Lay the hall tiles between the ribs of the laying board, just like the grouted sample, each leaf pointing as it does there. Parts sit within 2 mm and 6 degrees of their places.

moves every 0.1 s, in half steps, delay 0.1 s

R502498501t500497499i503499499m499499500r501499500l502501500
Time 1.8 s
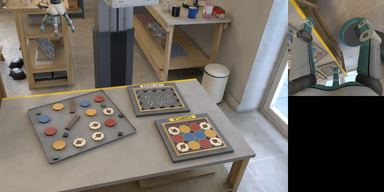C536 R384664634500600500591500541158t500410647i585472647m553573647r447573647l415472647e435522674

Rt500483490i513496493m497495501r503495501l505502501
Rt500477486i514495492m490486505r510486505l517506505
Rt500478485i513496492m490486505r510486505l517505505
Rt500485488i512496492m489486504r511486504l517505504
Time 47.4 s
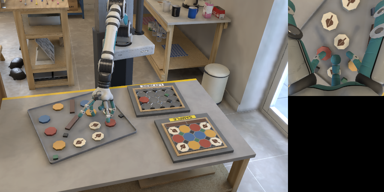C536 R454730518490592462461532586104t500381627i611464630m524533647r512483593l462488647e467630635

R481516485
R492506494
hold
hold
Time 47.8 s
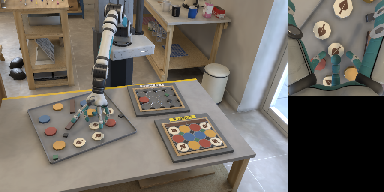C536 R449734514489592461463533587104t500381627i611464630m524533647r512483593l462488647e465636631

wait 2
R500498503
R500502503
R500510500
R501516498
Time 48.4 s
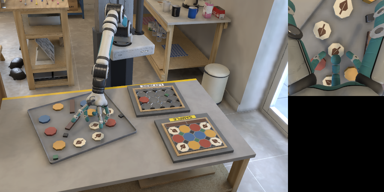C536 R449734514489591461463533587104t500381627i611464630m524533647r512483593l462488647e465636631

R500516500
R500508503
R500502503
hold
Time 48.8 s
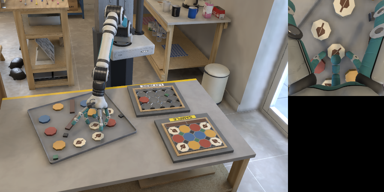C536 R449738513489592461463533587104t500381627i611464630m524533647r512483593l462488647e465637630

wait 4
R502496501
hold
hold
hold
Rm495493501l508502501
hold
Rm494492500l508503501
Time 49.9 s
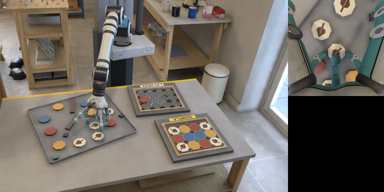C536 R449738513489591461463533587103t500381627i611464630m523532647r512483593l462488647e465637630

Rm494492499l509503499
Rm495493499
Rm493490497l512504497
Rm491489496
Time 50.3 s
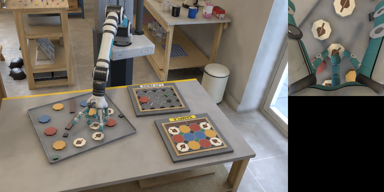C536 R449738513489591461463533587097t500381627i611464630m519525648r512483593l470490648e465637630

Rm489489494
Rm487490494
Rm485491494
Rm484492494
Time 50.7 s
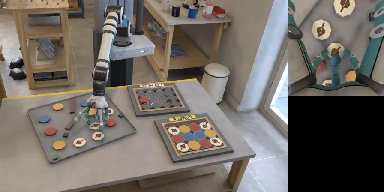C536 R449738513489591461463533587096t500381627i611464630m519523648r512483593l471488649e465637630

hold
R500496503
R500486503
R505470504
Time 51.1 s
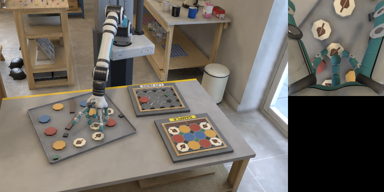C536 R449737513489592461463533587095t500381627i611464630m514524648r512483593l470486649e465637630

R520458513499498502500
R541458528500494500500
R567462544500488500500
R587470557500484500500
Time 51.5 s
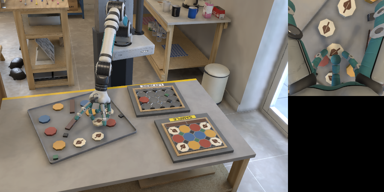C536 R456729517490591460460533586096t500381627i611464630m513526648r512483593l470486649e469628636

R596482562500482500500
R598492563500480500500
R598496563501480498500
R596496562501480498500
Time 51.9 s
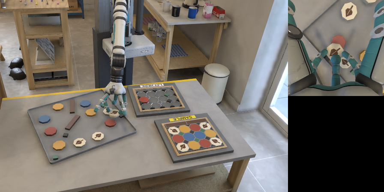C536 R477726531496591459448533579096t500381627i611464630m513526648r512483593l470486649e476618647

R596498562501480498500
R595500564501478498500
R594500562500478500500
R587502557500480500500
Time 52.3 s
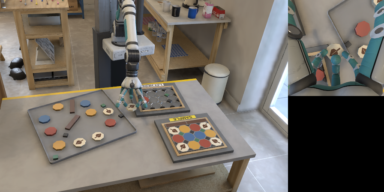C536 R496726543502591459438533571096t500381627i611464630m513526648r512483593l470486649e481614653

R573504546501482498500
R555506537501486498500
R534506525501490498500
R519506515
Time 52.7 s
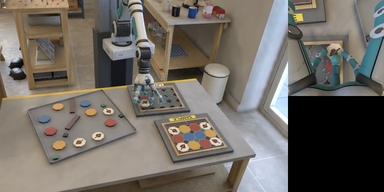C536 R513727553507591459429533562096t500381627i611464630m513526648r512483593l470486649e486611659

R506506505500498500500
R502506501
hold
R499500502
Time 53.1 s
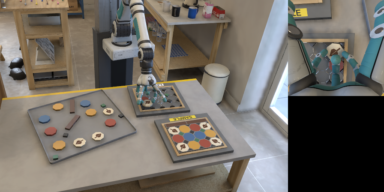C536 R516729555508591460427533560096t500381627i611464630m513526648r512483593l470486649e487611659

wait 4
R497498500
hold
R497498500
hold
hold
R497500500500492500500
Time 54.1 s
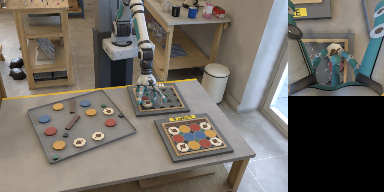C536 R516730555508591460427533560096t500381627i611464630m513526648r512483593l470486649e487611658

R494500501500486500500
R493502499500484500500
R493504499500484500500
R496510499500490500500
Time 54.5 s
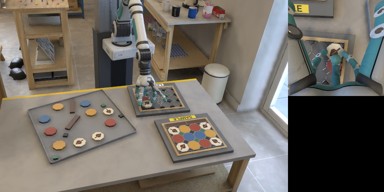C536 R515731555512591461421533551096t500381627i611464630m513526648r512483593l470486649e485611657

R499514502
R499512502
R499508502
hold
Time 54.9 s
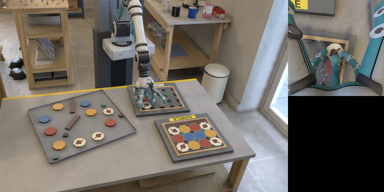C536 R515733555513591461420532550096t500381627i611464630m513526648r512483593l470486649e486612656

R499500502
hold
hold
Rm505507500l493498501
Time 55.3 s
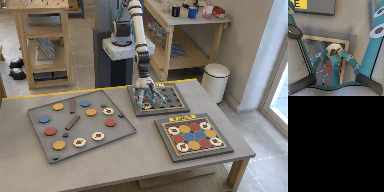C536 R515734555513591461420533550096t500381627i611464630m513526648r512483593l470486649e486613656

Rm504506499l490497500
hold
Rm506506500l494499499
Rm507504500l499502498
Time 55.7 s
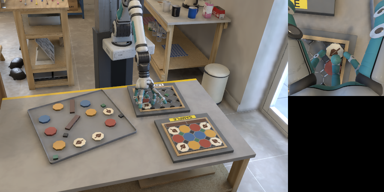C536 R515734555513591461420532550100t500381627i611464630m517531648r512483593l461483649e486613656

Rm506502500l500503498
Rm504500499l500503498
hold
Rm501500499
hold
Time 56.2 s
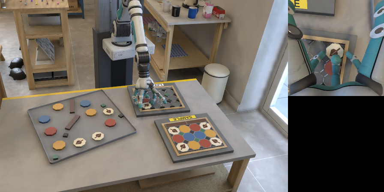C536 R515734555513591461420532550104t500381627i611464630m524533647r512483593l461487647e486613656

Rm501500500
hold
R499496502
R499484502
R494474501
R475476496501506498500
R452484490503514500500
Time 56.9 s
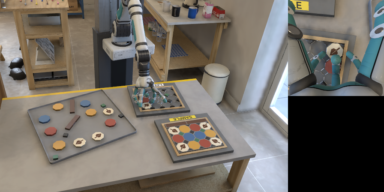C536 R515731555513591461420533550104t500381627i611464630m524533647r512483593l461487647e485612657

R421490483503522500500
R399492478503528500500
R389496475504530501500
R386498475504530501500
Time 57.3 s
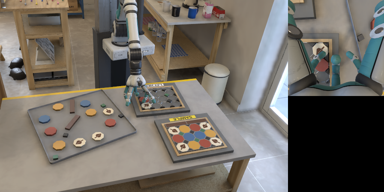C536 R496728550506592462431532565104t500381627i611464630m524533647r512483593l461487647e479612656

R391502476504530501500
R397504478503528503500
R414514482503524503500
R434520486502518501500
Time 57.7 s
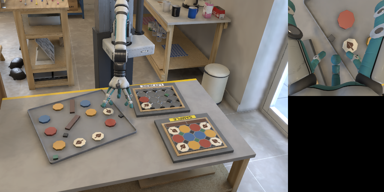C536 R472730545498594465447529580104t500381627i611464630m524533647r512483593l461487647e472615651

R458520492502512501500
R477514497500506500500
R490508500
hold
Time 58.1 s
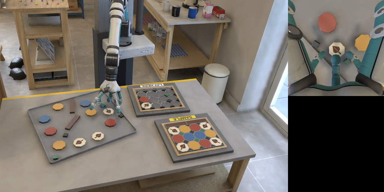C536 R464734543495594466453528584104t500381627i611464630m524533647r512483593l461487647e470617648

hold
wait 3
R500496503
hold
R502498501
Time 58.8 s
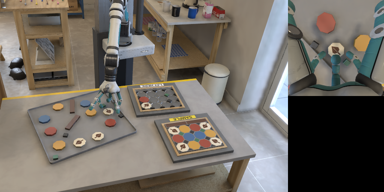C536 R464734543495594466453528584104t500381627i611464630m524533647r512483593l461487647e470617648

R502498501500502500500
hold
R499502502
R498510499
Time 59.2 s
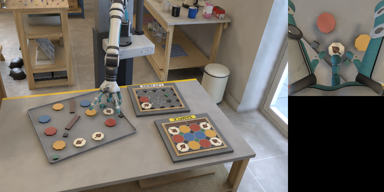C536 R464734543495594466454528584104t500381627i611464630m524533647r512483593l461487647e470617648

R497516497
R498516499
R500510500
hold
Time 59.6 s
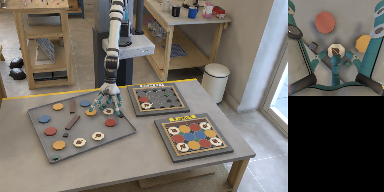C536 R464737542495594466454528584104t500381627i611464630m524533647r512483593l461487647e470618646

R500498503
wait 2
Rm495493501l508503501
hold
Rm495493501l509503501
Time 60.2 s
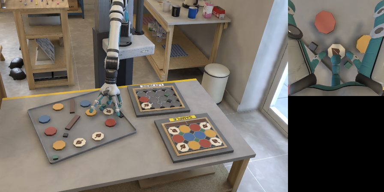C536 R464738543495594466453528584103t500381627i611464630m523532647r512483593l462487647e470619646

Rm494492499l509503499
hold
Rm493491497l511504497
Rm491490496l513505495
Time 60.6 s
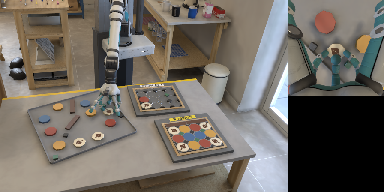C536 R464738543495594466453528584097t500381627i611464630m519525648r512483593l471490648e470618646

Rm490489495l514507494
Rm488489494l514509494
Rm486490494l513511494
Rm485492494l513512494
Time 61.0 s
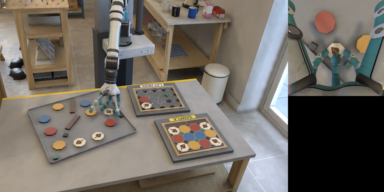C536 R464738543495594466453528584097t500381627i611464630m520524648r512483593l472489648e470618646

hold
R499498502
R499486502
R502472504
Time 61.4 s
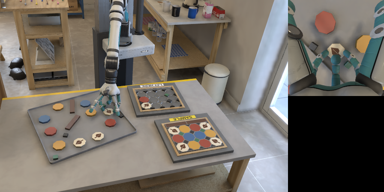C536 R464737542495594466453528584097t500381627i611464630m518525649r512483593l471490649e470618646

R517460517500498500500
R535458533500494500500
R555462550500490500500
R571472565500486500500
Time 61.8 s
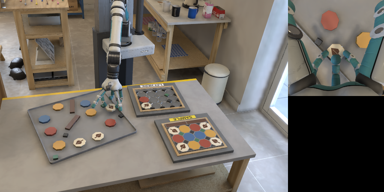C536 R468730546496594466452528583097t500381627i611464630m517526649r512483593l470491649e472614652

R579482571500484500500
R580492572500482500500
R580496572501482498500
R580498572501482498500
